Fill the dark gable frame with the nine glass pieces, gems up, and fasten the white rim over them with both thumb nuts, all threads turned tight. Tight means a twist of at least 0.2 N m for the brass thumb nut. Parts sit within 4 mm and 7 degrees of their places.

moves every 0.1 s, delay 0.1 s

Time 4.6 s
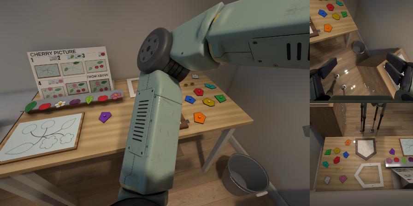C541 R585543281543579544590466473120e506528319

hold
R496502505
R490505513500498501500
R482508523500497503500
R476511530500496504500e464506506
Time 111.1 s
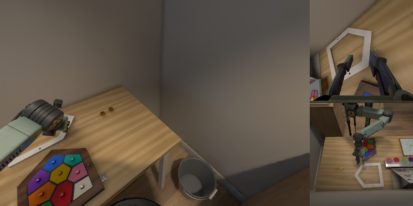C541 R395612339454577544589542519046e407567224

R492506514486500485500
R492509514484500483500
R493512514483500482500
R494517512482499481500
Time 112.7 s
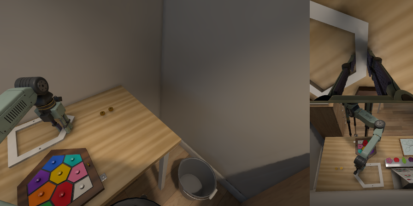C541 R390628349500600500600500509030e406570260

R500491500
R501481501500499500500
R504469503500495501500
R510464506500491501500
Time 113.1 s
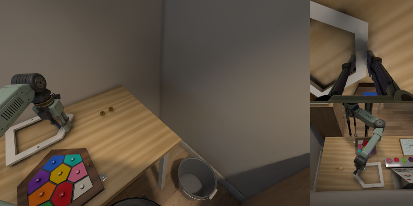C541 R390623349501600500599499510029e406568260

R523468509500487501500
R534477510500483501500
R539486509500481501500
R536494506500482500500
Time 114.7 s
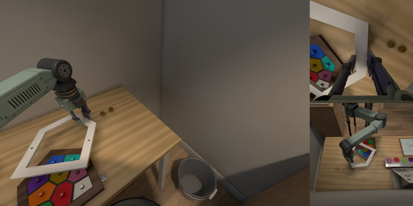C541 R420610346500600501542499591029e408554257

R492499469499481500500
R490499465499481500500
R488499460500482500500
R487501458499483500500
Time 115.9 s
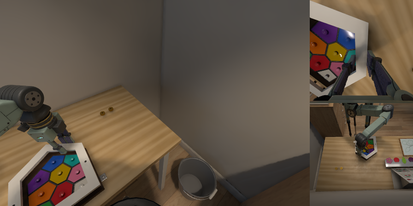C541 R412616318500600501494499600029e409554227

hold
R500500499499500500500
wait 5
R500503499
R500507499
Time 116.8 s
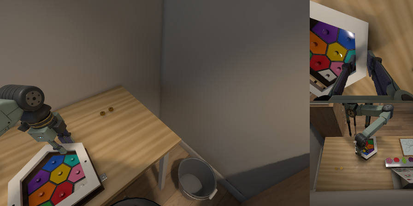C541 R412616318500600501494499600029e409554227

R500508499499499500500
R500507500
R500507501499500500500
R500509500
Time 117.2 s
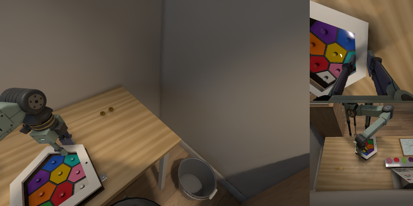C541 R412619318500600500494500600030e409555228

R500510500
R500509499
R500507500
R500506500
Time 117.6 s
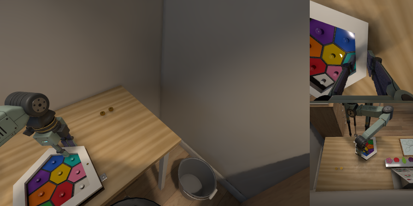C541 R412622318501600499494501600030e408557228

hold
hold
R500500500
R500495500
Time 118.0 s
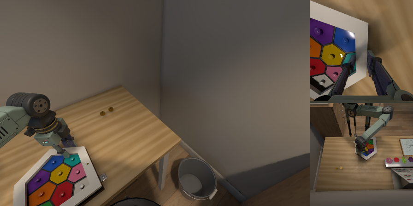C541 R412623318501600499494501600030e408557228

R500489500
R500484499
R500484499
R500486500
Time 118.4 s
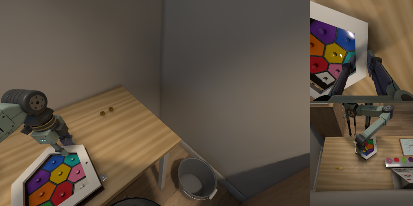C541 R412619318500600500494500600030e409555227

R500490500
R500494500
hold
hold
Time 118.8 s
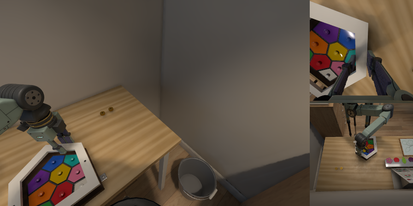C541 R412615318500600500494500600030e410553227

hold
R501504500499500502500
R501509501498500503500
R500509501
R500507500
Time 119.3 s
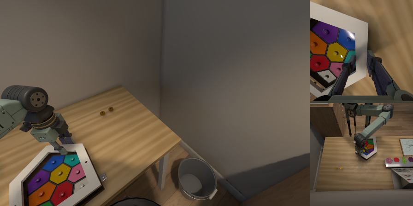C541 R412618318497600499494501600030e410553228

R500507500
R500509500
R500510500
R500509500
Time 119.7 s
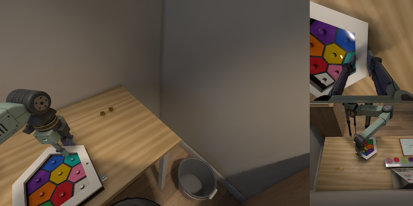C541 R412621318497600499494501600030e409554228

R501506500
R501504500
R500502500
hold
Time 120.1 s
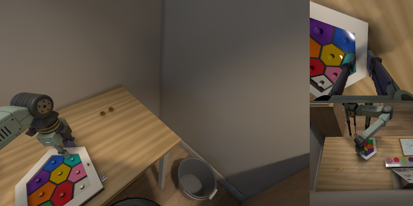C541 R412624318497600499494501600030e409556229

hold
hold
R500500499500500500514
hold
R500500500
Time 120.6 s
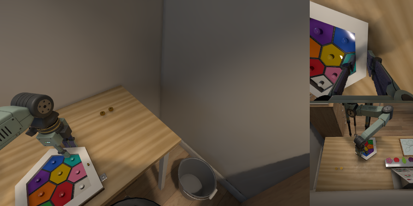C541 R412624318497600499494501600031e409556229

hold
hold
hold
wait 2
R500490500
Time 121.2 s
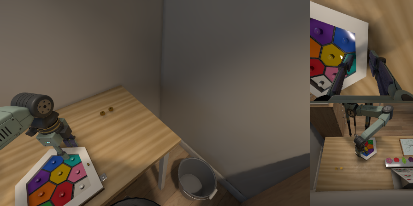C541 R412624318497600499494501600044e409556229

R501480502501501501500
R505473510505503503500
R512473520509506504500
R518480533513509507500e499499506
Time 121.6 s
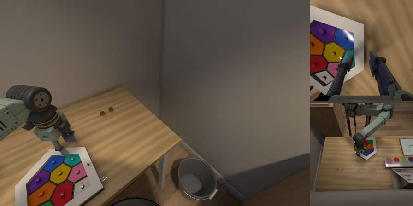C541 R413615321495600503497496600044e410553229

R523490543516510509500
R526497547518511511500
R527499547519512512500
R527499547519512513500
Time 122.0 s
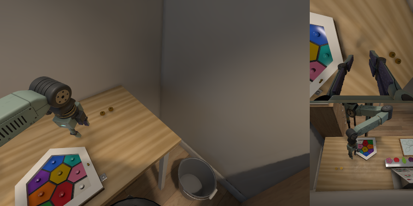C541 R423611338483595527513475596044e409552233

R526500547518511513500
R524500543515509511500
R522501538512507510500
R516504527509505507500
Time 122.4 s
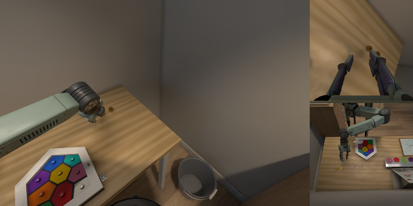C541 R433611356474582550532458585044e408553244

R510508517506503504500
R504509508503502502500
R502507503502501502500
hold
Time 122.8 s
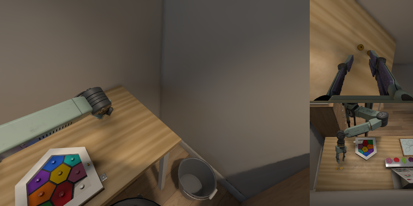C541 R437614363471577557539455580044e407555252

hold
hold
R496501505497497496500
R492502511493494491500
R489502515489491487500
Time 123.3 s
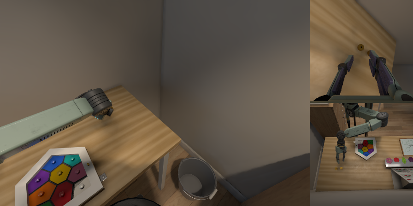C541 R437614364471577556537455581044e407556253

R488502516486488484500
R488503516483485483500
R488506516482483483500
R490510515481483484500
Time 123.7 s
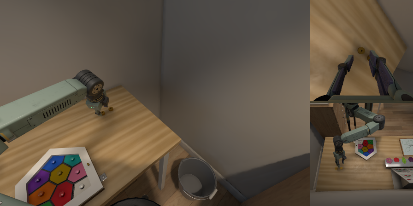C541 R432615370481591536514466593044e409556264

R491514513481483486500
R494518509483485489500
R496520505486487492500
R498519502492492496500
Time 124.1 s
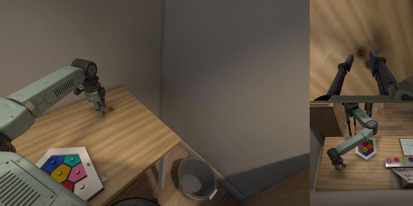C541 R428621375497600508486492599044e414560282

R499515501497497499469
R499508500
hold
hold
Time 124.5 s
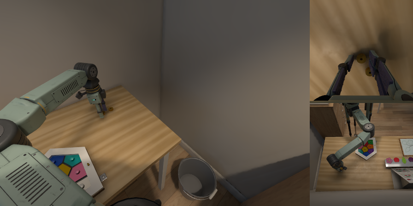C541 R428627376500600500479500598040e415564286

R500500500
hold
hold
hold
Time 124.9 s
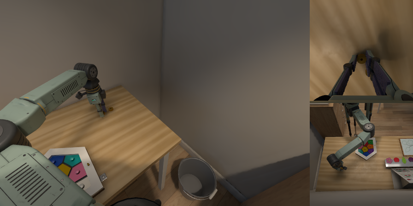C541 R428627376500600500479500598024e415564286

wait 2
R500489500500499500500
R500477497500498500500
R502467487500495500500
R504465475500492500500
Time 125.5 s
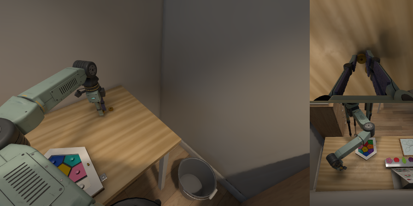C541 R428623375500600500478500598023e416561286

R505472460499489500500
R507483450499486499500
R508493444499484499500
R508498442499484499500
